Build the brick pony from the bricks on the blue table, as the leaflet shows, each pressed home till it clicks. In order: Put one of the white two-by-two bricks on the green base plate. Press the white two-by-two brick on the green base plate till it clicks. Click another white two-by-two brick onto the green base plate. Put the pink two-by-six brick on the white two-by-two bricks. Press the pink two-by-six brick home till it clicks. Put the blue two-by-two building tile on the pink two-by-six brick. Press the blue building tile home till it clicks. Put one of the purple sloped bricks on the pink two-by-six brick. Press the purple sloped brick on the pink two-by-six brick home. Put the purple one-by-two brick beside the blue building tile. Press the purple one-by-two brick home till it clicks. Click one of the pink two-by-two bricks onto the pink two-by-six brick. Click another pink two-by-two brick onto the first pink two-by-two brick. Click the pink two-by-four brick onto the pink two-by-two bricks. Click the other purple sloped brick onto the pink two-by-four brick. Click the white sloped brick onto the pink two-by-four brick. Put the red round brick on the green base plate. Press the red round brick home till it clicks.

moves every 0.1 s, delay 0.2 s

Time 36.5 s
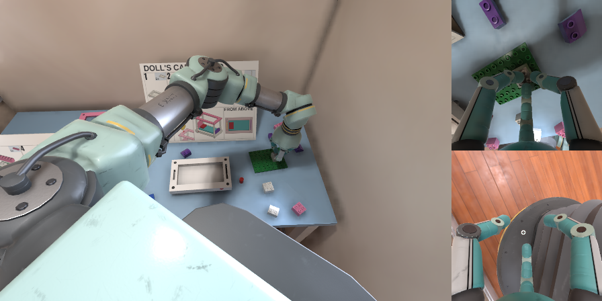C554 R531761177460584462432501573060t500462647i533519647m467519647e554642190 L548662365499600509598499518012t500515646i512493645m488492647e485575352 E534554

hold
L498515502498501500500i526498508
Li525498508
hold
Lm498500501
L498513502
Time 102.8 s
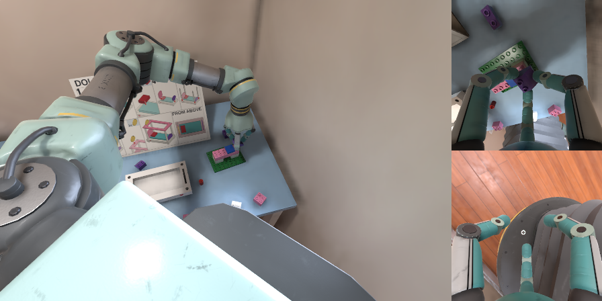C554 R530761175460584462432501573060t500462647i533519647m467519647e553642188 L508651370500600499593500536029t500520645i522490646m478490646e445564356 E534554

L501507499
L500506499
L499505499
hold
L499501499
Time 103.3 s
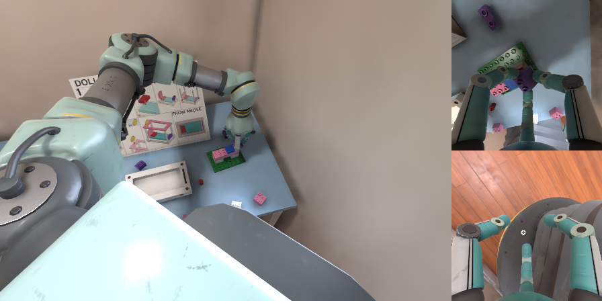C554 R530761175460584462432501573060t500462647i533519647m467519647e553642188 L509654370498600499593502536029t500520645i522490646m478490646e447566356 E534554

L500501499
L500501499
L500501499
L500501499
hold
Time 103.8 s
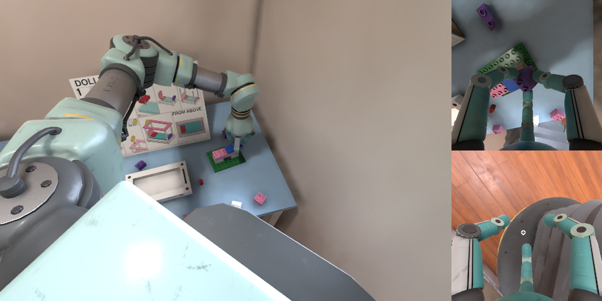C554 R530761175460584462432501573060t500462647i533519647m467519647e553642188 L508655370498600499593502535029t500520645i522490646m478490646e447566356 E534554

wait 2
L499501499t500497499i490503497m509503497
Lt500496499i489504496m511504496
L499503499
L500504499i489504496
L500506499m512503496
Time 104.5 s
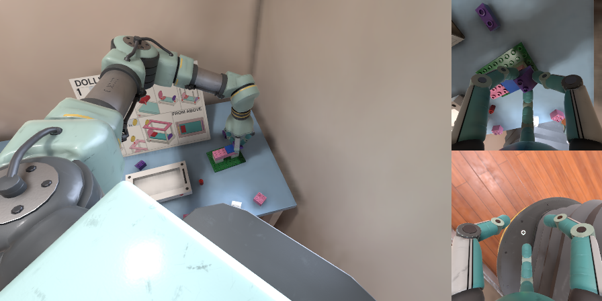C554 R530761175460584462432501573060t500462647i533519647m467519647e553642188 L508656370498600499593502535027t500518644i521490646m479491646e448567356 E534554

L500506499
hold
Li488503496
Lm511502496
hold
